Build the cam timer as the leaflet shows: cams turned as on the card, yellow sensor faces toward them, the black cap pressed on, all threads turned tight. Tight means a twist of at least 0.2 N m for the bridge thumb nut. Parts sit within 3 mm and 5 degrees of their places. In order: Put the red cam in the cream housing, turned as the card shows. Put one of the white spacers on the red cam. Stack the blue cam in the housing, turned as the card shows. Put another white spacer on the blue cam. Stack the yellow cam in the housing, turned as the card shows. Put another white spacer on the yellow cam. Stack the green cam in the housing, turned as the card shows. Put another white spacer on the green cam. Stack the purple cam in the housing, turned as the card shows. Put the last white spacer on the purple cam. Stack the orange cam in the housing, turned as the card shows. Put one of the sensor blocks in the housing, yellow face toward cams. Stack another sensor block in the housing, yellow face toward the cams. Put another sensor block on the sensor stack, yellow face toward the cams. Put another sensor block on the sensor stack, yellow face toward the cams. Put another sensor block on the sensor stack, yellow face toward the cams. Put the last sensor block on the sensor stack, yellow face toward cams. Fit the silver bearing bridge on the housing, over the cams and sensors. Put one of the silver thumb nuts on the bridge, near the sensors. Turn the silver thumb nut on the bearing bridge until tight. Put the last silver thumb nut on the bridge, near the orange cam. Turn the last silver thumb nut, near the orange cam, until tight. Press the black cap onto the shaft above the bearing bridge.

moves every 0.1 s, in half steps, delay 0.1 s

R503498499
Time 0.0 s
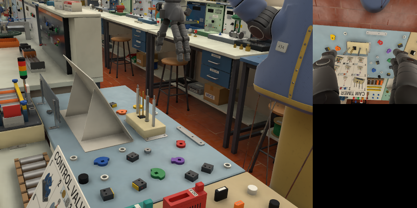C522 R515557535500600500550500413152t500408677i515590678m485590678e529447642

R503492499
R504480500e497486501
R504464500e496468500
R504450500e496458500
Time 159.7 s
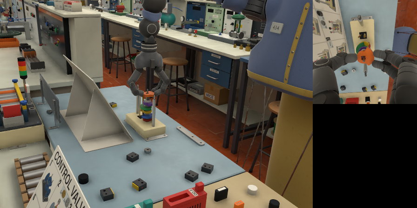C522 R494602533500600500593500536038t500470659i515530660m485530660e485477633

R503512499
R503514499
R503512499e498506499
R503506499i500493497
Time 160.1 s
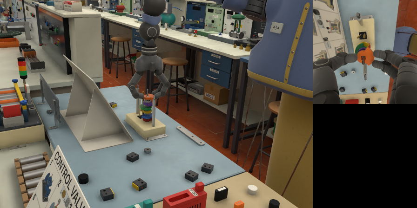C522 R494604533500600500593500536038t500470659i515530660m485530660e485479633

R503502499
hold
hold
hold
Rt500506500i500495500m500497501
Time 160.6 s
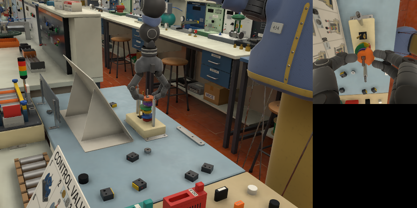C522 R494606533500600500593500536038t500470659i515530660m485530660e485479632

Rt500492511i500509511m500510512
Rt500466521i500534520m500535520
Rt500447518i500553517m500548517
Rt500453508i500550507m500544507
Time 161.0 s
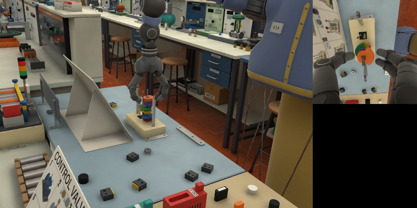C522 R494606533500600500593500536076t500451676i515550676m485551677e485479632

hold
Rt500485497
Rt500492497m500508498
Rm500506499
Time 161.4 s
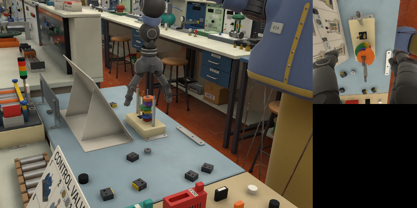C522 R494606533500600500593500536151t500413678i515589679m485584679e485479632

R503492499t500508499i500492500m500493499
R503482499t500512500i500489500m500488500
R503468499t500512500i500489500
R503454499t500510499i500490499m500490499
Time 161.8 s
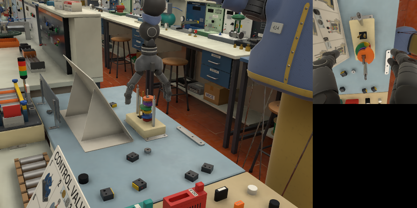C522 R494603533500600500593500536139t500418677i515581679m485579679e485478632

R505442498t500507499i500490499m500489499
R509434493500502500500t500506500i500490500m500489500e512466507
R515436484500506500500t500506500i500489500m500488500e512462496
R523444474500510500500t500507500i500488500m500487500e508470484
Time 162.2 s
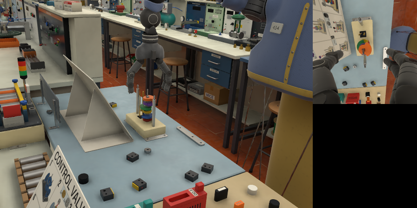C522 R495591532500600499594500534118t500427676i515569678m485567678e487472634

R529458462502514501500t500508500i500489500m500488500e502480467
R532470450502518501500t500508500i500488500m500488500e507464447
R530482439501522498500t500508500i500488500m500488500e510460433
R523490428500526500500t500509500i500488500m500488500e504480427
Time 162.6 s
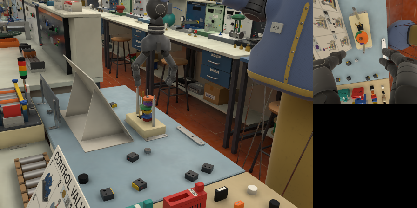C522 R500584525499600500597501525098t500435677i515557678m485554678e489464626

R513504420500528500500t500509500i500488500m500488500e497502424
R502514415500530500500t500510500i500488500m500488500
R495522412500530500500t500509500i500488500m500489500
R493530412497530501500t500512500i500495500m500495500
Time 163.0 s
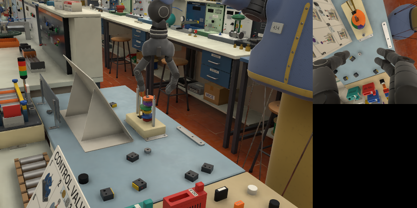C522 R503585506500600501600500501070t500447677i515541678m485538678e490462608

R492536414497528501500t500512500i500495500m500496500
R491538417499528502500t500512500i500496500e498536420
R491540417499528502500t500501500i500498500m500499500e503536420
R491542417499528502500t500503499i500495499m500496499e503542424
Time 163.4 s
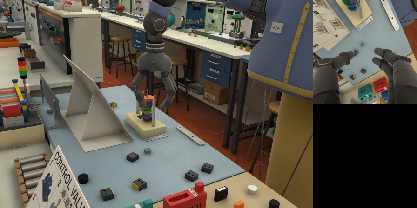C522 R500593487500600501598500479051t500461677i515535678m485533678e489469590

R491544422499528502500t500503500i500498500m500499500e502550426
R489544421497528503500i500499500e506548427
R489544421497528503500t500504500
R489544421499526502500i500498500m500498500
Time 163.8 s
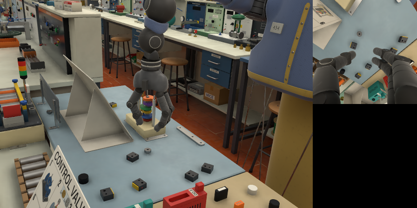C522 R497603469500600501591500459046t500463676i515532678m485532678e491478572

R490544419499526502500t500507499i500494499m500495499
R490544419499528502500t500501500i500501500m500501500
R489540421497528501500i500502500
R489538427497526503500
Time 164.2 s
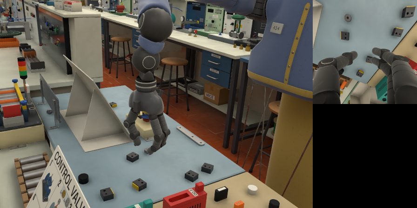C522 R495613451501600501581500441040t500467676i515530678m485530678e495489555

R492538437499522504500e525544439
R496536449499516502500e525540445
R497534463499512502500e519536460
R498536478499508504500
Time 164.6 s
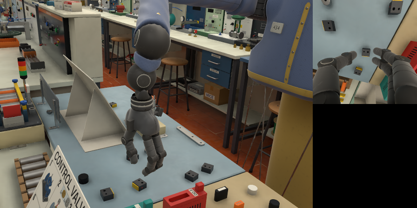C522 R493621440501600501572500430044t500466676i515532678m485532678e500498542

R498528489
R500520496497502501500
R503512499
hold
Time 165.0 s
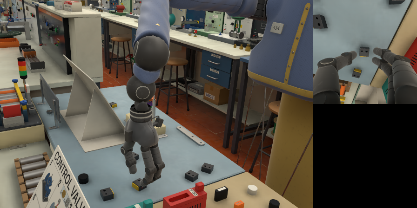C522 R492628436500600500568500427044t500466676i515532678m485532678e502503538

hold
hold
R500502500
R498508499
R498514499
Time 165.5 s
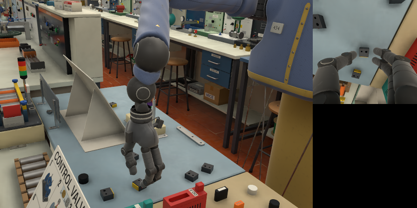C522 R492629436500600500568500427044t500466676i515532678m485532678e501504538

R500516500
R503516499
R504514500
R504510500
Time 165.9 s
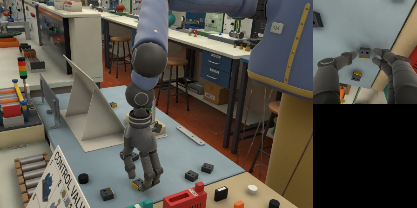C522 R491632436500600500568500427044t500466676i515532678m485532678e502507538

R504506501
R502502501
hold
hold
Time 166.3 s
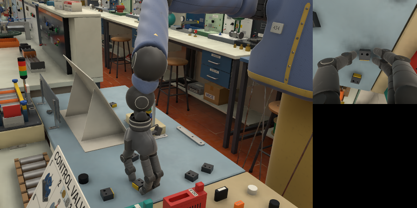C522 R491635436500600500568500427044t500466676i515532678m485532678e501508538

hold
Rt500504500i500495500m500495500
hold
Rt500504500
Rt500504500i500495500m500495500
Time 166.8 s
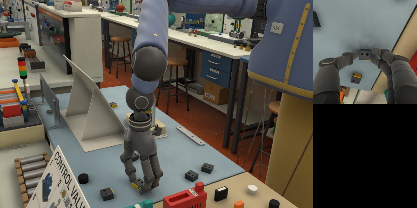C522 R491634436500600500568500427037t500469676i515529678m485529678e501508538

Rt500504500i500495500m500496500
Rt500504500m500496500
Rt500504500i500495500m500496500
Rt500499500i500499500m500501500
Rt500506498i500495498m500495498
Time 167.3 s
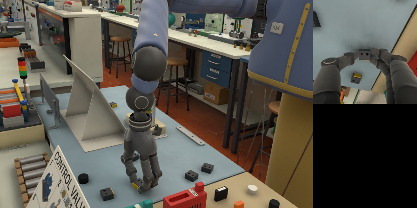C522 R491634436500600500568500427029t500473676i515525678m485525678e501508538

Rt500514495i500490496m500490496
Rt500520493i500486495m500485495
hold
R504490501i500486496
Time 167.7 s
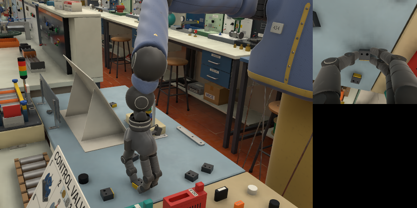C522 R491635436500600500568500427026t500474676i515523677m485523677e501508538

R503476503
R501458515500494500500
R499446536502488501500i500486495e487456529
R496440561502478501500
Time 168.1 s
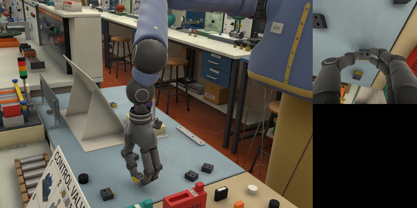C522 R491629439500600500571500429026t500475676i515523678m485523677e500505540

R495442586501470498500
R491446602501464498500
R491446608501462498500e468444595
R493446609501460498500e475442595
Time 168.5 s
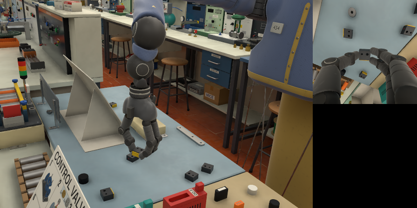C522 R490617458499600499585500448026t500474676i515523678m485523677e493492557

R494446607503460499500e478448597
R491448608503460499500e483452594
R489448607503460499500e488450598
R488448609501460498500e493452602
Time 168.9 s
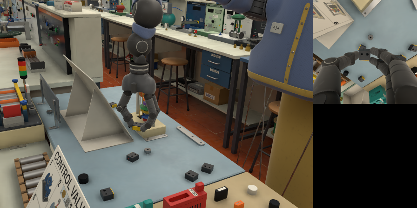C522 R487606481499600499597501475026t500474676i515523678m485523677e488479579

R490450612503460499500e497456604
R490454612503460499500e500464601
R490456610503460499500e503466604
R492462612503460499500e508468608
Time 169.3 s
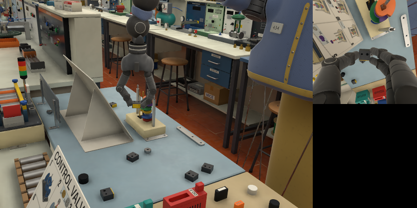C522 R485597502499600499600501501026t500474676i515523678m485523677e487468603

R495464614503458499500e512474609
R504472608503460499500e514482604
R514482599503466499500e514490593
R519494584503472499500e511498577
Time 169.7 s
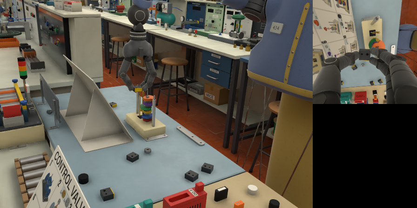C522 R484590530499600499594501535026t500474676i515523678m485523677e490462628

R520504565503476499500e507506560
R516512542503484499500e502510539
R512518524500492500500e499514519
R507514509
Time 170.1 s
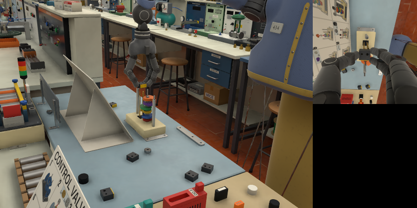C522 R488591542500600500587500548026t500474676i515523678m485523677e492462641

hold
R503498499503500499500
hold
hold
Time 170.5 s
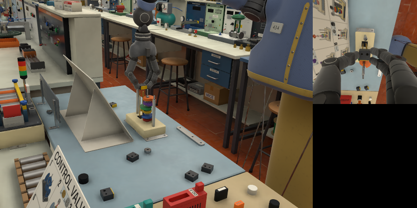C522 R488593543500600500587500549026t500474676i515523678m485523677e492463642

R504504501499502502500
R504510501
R504510500500502500500
R503506499
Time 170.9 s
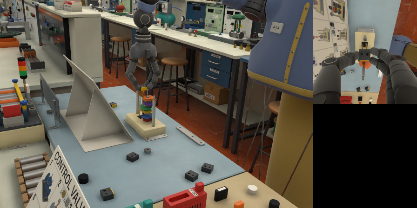C522 R488595543500600500588500548026t500474676i515523678m485523677e492464642

R503506499e494518504
R504508500e491528507
R504510500e489534507
R503508499e490532509
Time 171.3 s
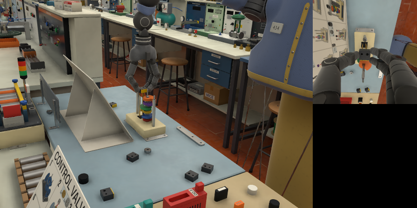C522 R488597543500600500588500548026t500474676i515523678m485523677e491467642

R503506499
hold
hold
R504508500
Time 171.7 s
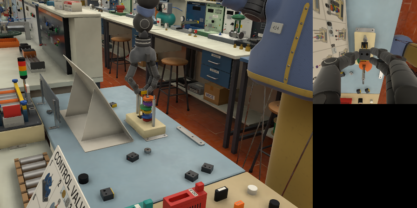C522 R488598543500600500588500548026t500474676i515523678m485523677e489471643

R504524501
R502538501
R502546501
R504552500
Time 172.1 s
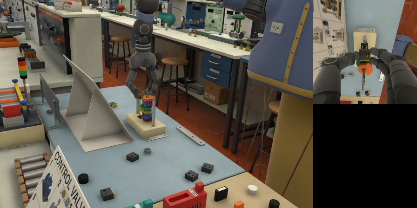C522 R488605543500600500588500548026t500474676i515523678m485523677e488474642

R504556500e488532493
R502556501
R502554501
R504544500
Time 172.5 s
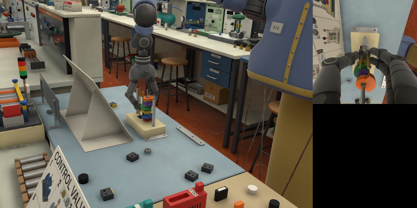C522 R488617543500600500588500548026t500474676i515523678m485523677e486480639

R504530501e492540505
R504516501e493540512
R504510501e495532513
R504506500e496522509
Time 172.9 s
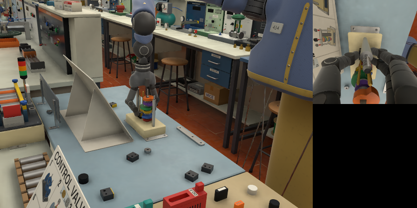C522 R488623543500600500588500548026t500474676i515523677m485523677e484488639

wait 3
R502498501t500509497i500493498m500493498
Rt500501500i500499500m500499500
Rt500499500i500501500m500501500
Rt500498500i500503500m500503500
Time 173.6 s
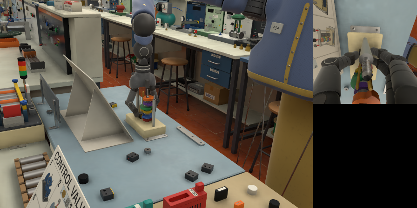C522 R488624543500600500588500548029t500472676i515524678m485524678e483490639

Rt500497500i500504500m500504500
Rt500494500i500508500m500507500
Rt500493500
Rt500496500m500505500
Rt500499500
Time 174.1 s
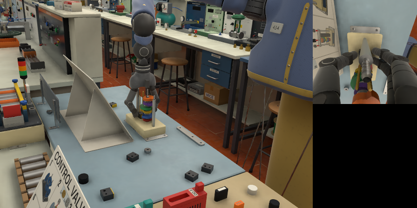C522 R488624543500600500588500548041t500467676i515530678m485530678e483490639

hold
hold
hold
R503488499
R503474499
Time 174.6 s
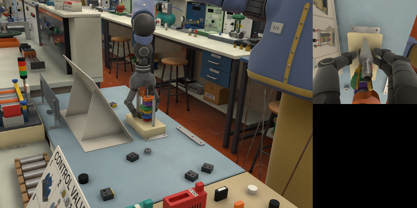C522 R488624543500600500588500548044t500466676i515532678m485532678e483490639

R503450499
R503428499
R504408500e515452516
R503390499e520438520
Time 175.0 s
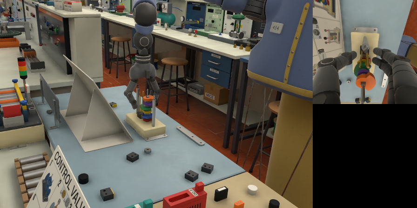C522 R488612543500600500588500548044t500466676i515532678m485533678e485485642

R502384494
R501394492503498499500
R497414480503494499500
R492436460500486500500e507464471
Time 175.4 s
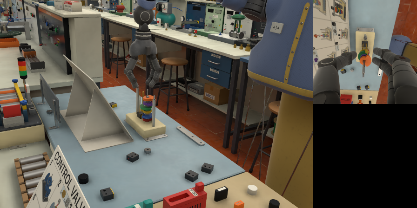C522 R488589542500600500587500549044t500466676i515532678m485533678e489472645

R488462436500476500500e499472442
R485482411500468500500e490486413
R483502393502462501500e487496392
R484518385500458500500e488504384
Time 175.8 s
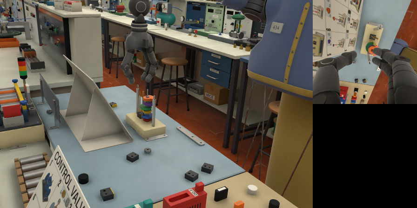C522 R485583527500600500576500565044t500466676i515532678m485533678e489466633

R485528383500458500500e491510383
R486534385497458501500e495516385
R488536386497456501500
R487540388497456501500
